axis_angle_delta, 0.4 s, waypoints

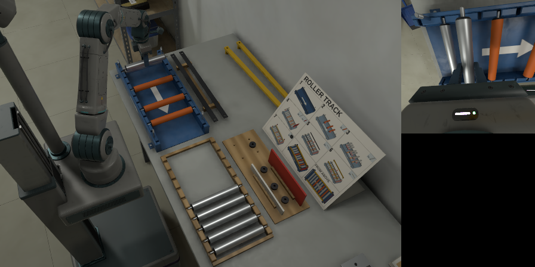R 385 442 913, 0 0 -100, 2 -100 0, 27. Base. Camera 110 -785 1967, 25 56 -79, 91 -41 0

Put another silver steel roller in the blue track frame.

position: 0.0 0.7 -5.2; rotation: 0.95 -0.28 0.10 0.2; gripper: 1.4
base: 0.0 0.0 0.0
